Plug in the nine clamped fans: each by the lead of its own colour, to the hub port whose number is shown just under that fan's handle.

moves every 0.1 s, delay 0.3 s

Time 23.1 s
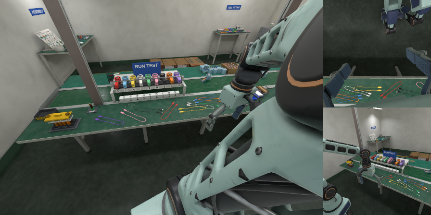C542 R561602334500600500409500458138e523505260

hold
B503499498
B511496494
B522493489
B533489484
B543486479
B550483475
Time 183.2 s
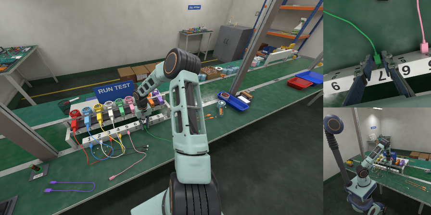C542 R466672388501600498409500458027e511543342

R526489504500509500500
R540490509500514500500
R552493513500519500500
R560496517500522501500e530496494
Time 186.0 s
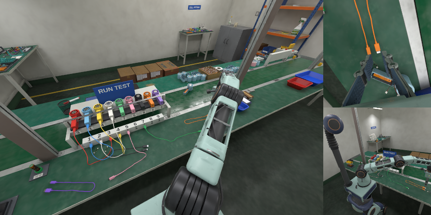C542 R596662422499600500470499595027e559575344

R490527500
R491525501
R495520500
R498512500
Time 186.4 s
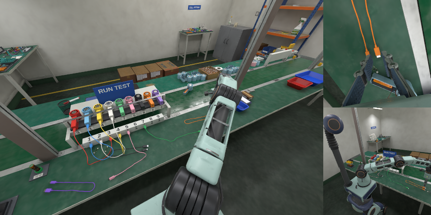C542 R593668422500600500470500595027e558576345

R499507500
R500503500
hold
R500500500500500500480
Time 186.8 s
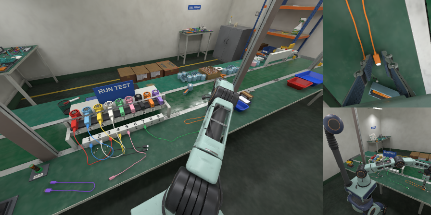C542 R591676422501600500470501595027e557579346

R500500500
hold
hold
hold
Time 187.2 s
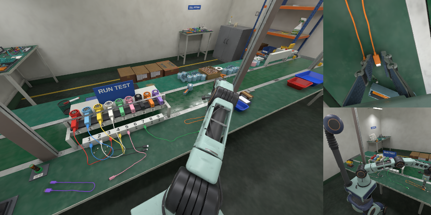C542 R591676422501600500470500595019e557579346

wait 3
R500497499
R500492498500499500500
R497484494500497500500
R493478489500495500500
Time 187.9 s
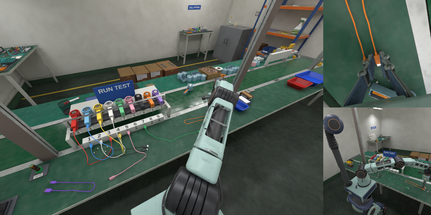C542 R591676422501600500470500595015e557579346

R485475481500491500500
R478476473500487500500
R471482466500484500500e496447474
R465490460499483500500e495452473
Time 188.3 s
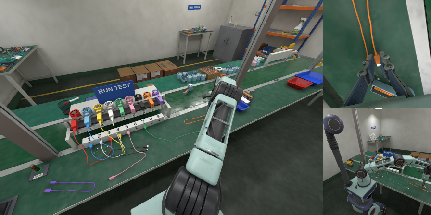C542 R590671420501600500466500594015e557570344

R460496459499482500500
R457499462499482500500
R454501465499482501500
R450501468499481501500
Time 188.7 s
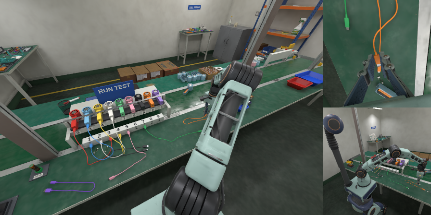C542 R578663406502600501446500584015e555547333

R449501473499482500500
R447501475499482500500
R447500476499482500500e483486492
R447500475499482500500
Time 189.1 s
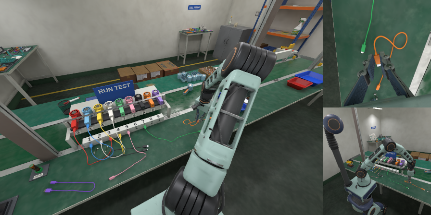C542 R559663391501600502425500566015e548534325

R447500475500482501500
R447500476500482501500
R447501477499482500500
R445501479499482500500
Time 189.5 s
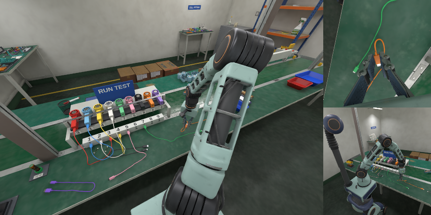C542 R535663380502600502410501544015e539526322

R445501485500482501500
R444501488500482501500e481501505
R443501493500482501500
R443502497500482500500
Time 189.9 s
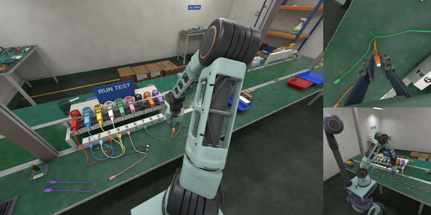C542 R512663371502600502402501518015e528522320

R441502498500482500500
R443502498500483501500
R445503500500483501500
R450506504500485501500e481516517
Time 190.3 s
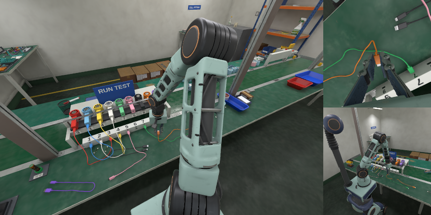C542 R487663367501600503401501490015e518523323

R459511511500488501500
R471514516500492501500
R483515518
R490513518501499501500
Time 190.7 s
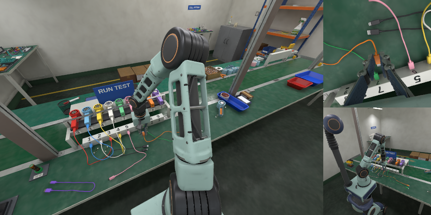C542 R464665368500600502406501466015e508529330

R496508513
R498504507
hold
hold
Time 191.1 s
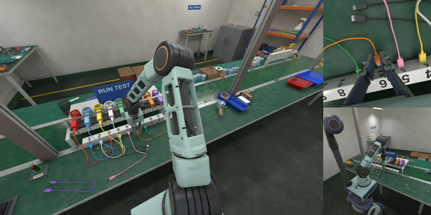C542 R455671375499600502409500459015e503537337

hold
R500499501
R499499504500499500500
R499499505
R498499505
